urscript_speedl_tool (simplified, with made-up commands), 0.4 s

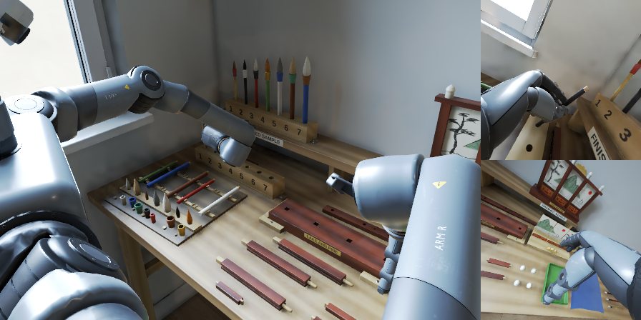R 239 449 438, 0 100 0, 87 0 50, 96, tips 17 -13 122, 29 106 123, 6 107 125, -18 107 121. L -95 574 1232, 20 31 93, 93 23 -28, 5, tips 17 -36 124, 25 -58 124, 6 -58 124, -13 -42 57. Base. Camera 711, -2 49 87, 100 5 0

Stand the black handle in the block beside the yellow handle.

right: speedl(in_tool([0.000, 0.000, 0.000, 0.00, 0.00, 0.00]), a=5)
right: rq_move(0)
right: set_thumb([0.000, 0.000, 0.000])
right: set_index([0.000, 0.000, 0.000])
right: set_middle([0.000, 0.000, 0.000])
right: set_ring([0.000, 0.000, 0.000])
left: speedl(in_tool([-0.016, -0.042, -0.034, -0.04, 0.42, -0.48]), a=5)
left: rq_move(255)
left: set_thumb([0.000, 0.000, 0.000])
left: set_index([0.000, 0.000, 0.000])
left: set_middle([0.000, 0.000, 0.000])
left: set_ring([0.000, 0.000, 0.000])
set_base([0.000, 0.000, 0.000])
